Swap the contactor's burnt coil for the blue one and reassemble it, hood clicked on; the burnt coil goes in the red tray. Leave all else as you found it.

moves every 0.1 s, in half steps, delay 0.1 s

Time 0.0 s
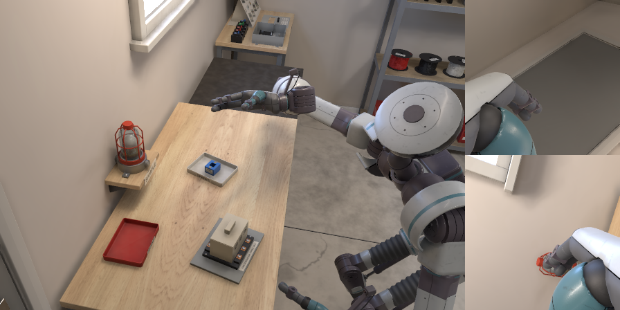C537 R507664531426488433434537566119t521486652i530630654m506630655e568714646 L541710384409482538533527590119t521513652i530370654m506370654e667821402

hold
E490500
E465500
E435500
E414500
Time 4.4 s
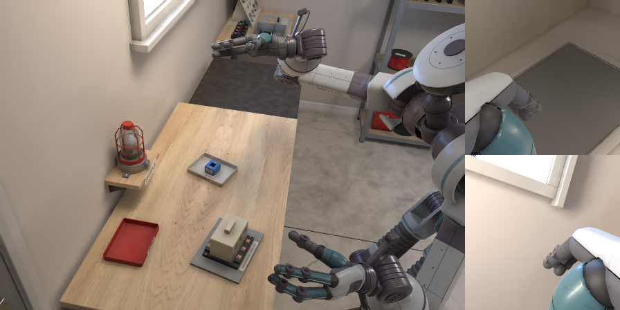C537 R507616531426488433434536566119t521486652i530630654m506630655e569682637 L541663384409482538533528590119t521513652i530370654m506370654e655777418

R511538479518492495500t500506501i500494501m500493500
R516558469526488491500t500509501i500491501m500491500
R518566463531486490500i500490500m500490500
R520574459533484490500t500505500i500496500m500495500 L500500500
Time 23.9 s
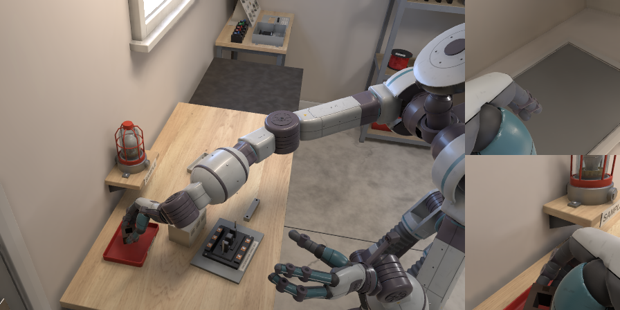C537 R432747469446582482467499595045t521525653i530590655m506590654e553689532 L541662384409482538533528590119t521513652i530370654m506370654e655777418

R506528504500502500500
R506538504
R504538500
R502534498
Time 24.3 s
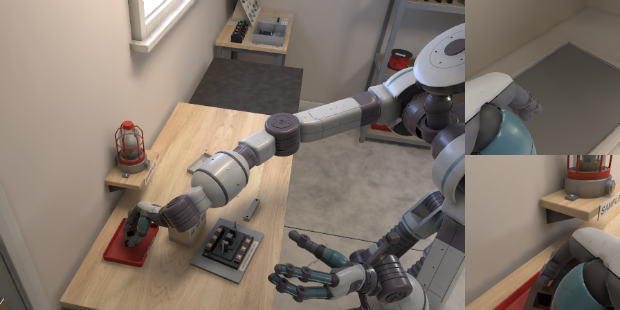C537 R433752470445582483469499595045t521525653i530590655m506590654e553691531 L541663384409482538533528590119t521513652i530370654m506370654e655777418

R500526498
R500516500
R500506502500502500500
Rt501518497i500489498
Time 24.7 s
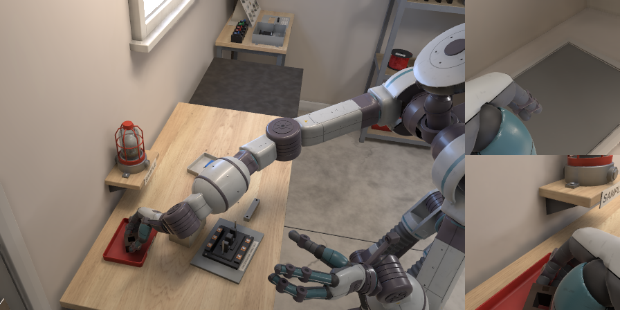C537 R433757470445582483469499595045t522525653i530590655m506590654e554694529 L541662384409482538533528590119t521513652i530370654m506370654e655777418

hold
R500504500t501516497
Rt500507499i500495499m500498499
R500502500t500499500i499500500m499500500
Ri500501500m500501500
Rt500499500i500501500m500501500
R500482500i500501500
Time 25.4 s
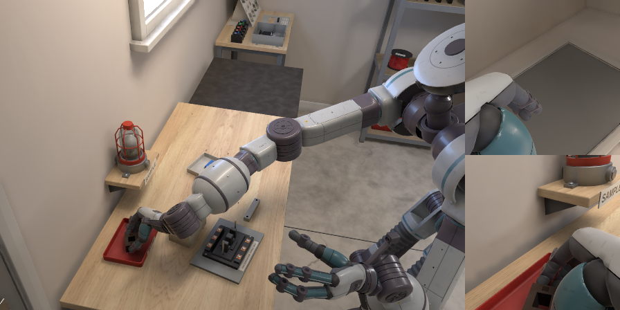C537 R433757470445582483469499595048t522523653i530591655m506591654e555694529 L541663384409482538533528590119t521513652i530370654m506370654e655777418

R500454500t500498500i500502500m500502500
R502422504t500495500i500507500m500505500
R508406508t500494500m500506500
R525414525500506498500t499497500
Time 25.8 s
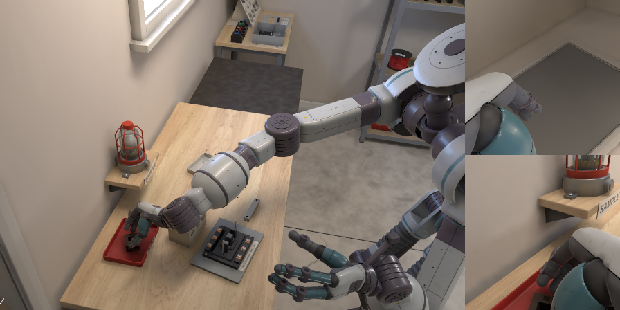C537 R433749470445582483469499595053t522521653i530594655m506594654e552690532 L541663384409482538533528590119t521513652i530370654m506370654e655777418

R546438547500514498500t499501500i500499500m500501500
R563468563500520498500t499500500i500501500m500502500e479476589
R572490572500522498500t500499500e483472589
R578504576500522498500e486480583
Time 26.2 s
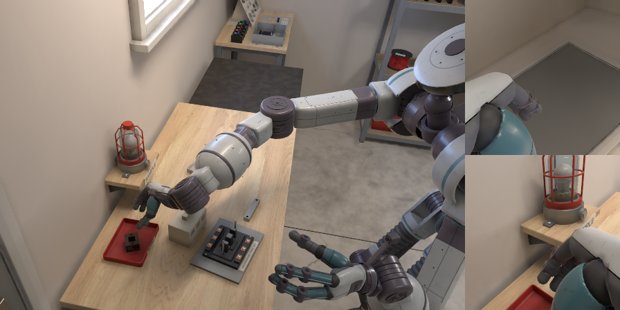C537 R442735478444582488478499597059t521518653i530597655m506598654e548682548 L541663384409482538533528590119t521513652i530370654m506370654e655777418

R578506576500524496500e492474578
R576508576500524496500e494456568
R574504578502524496500e497434560
R574506582502524494500e499426552
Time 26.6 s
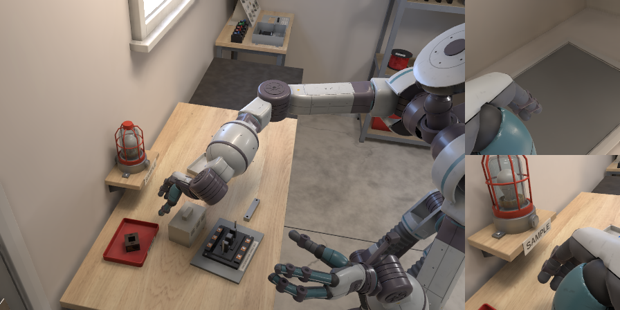C537 R458736494442581496493500600061t521517653i530599655m506599654e546676565 L541662384409482538533528590119t521513652i530370654m506370654e655777418

R572508584500524494500e503424550
R568504586500524496500e508418546
R565506588500524494500e510418539
R563506588500526494500e512438545
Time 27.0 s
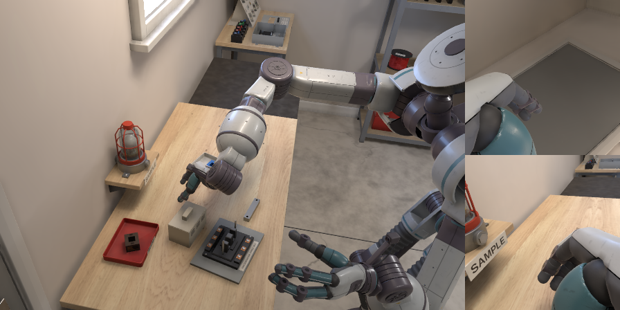C537 R473737511443582505509500600062t521517653i530599655m506599654e546660577 L541662384409482538533528590119t521513652i530370654m506370654e655777418

R559504589500526496500e511464553
R559506591502524496500e513462551
R555504593502524496500e515472557
R555504593500524496500e516486567
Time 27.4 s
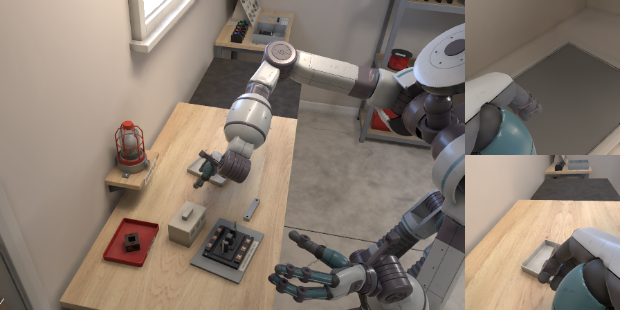C537 R486738530445583514526501597062t521517653i530599655m506599654e549649587 L541663384409482538533528590119t521513652i530370654m506370654e655777418

R555506595500526496500
R553506593500524496500
R551506591500524496500
R540514570500518498500
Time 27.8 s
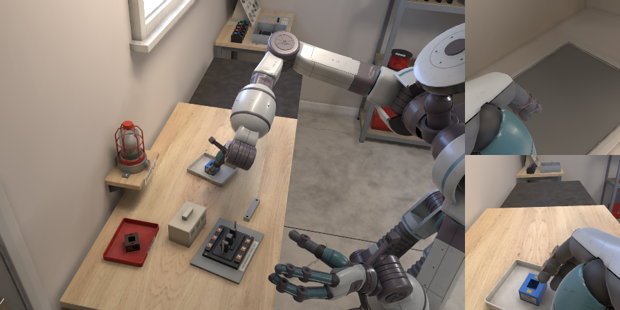C537 R498738550449583523541500591062t521517653i530599655m506599654e553648602 L541663384409482538533528590119t521513652i530370654m506370654e655777418

R524526543502512498500
R509526519
R502514504
R500504500500502500500
